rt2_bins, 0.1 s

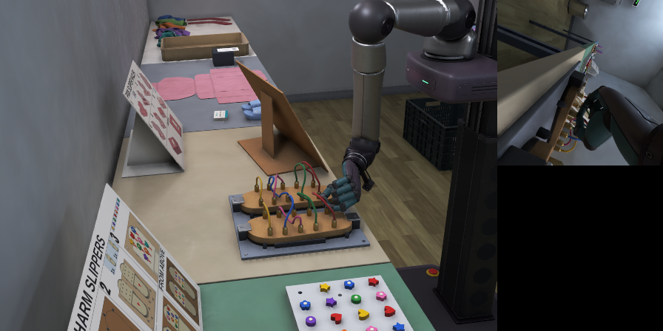R 473 272 56, 91 25 -34, -26 97 0, 0, tips 17 39 106, 19 52 107, 7 45 63, -10 43 56, -22 42 51. Base. Camera 760 1369 689, -9 -90 -42, -99 12 -4

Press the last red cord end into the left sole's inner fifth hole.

0 128 128 129 128 128 128 255 128 128 128 128 128 128 128 128 128 128 128 128 128 128 128 128 128 128
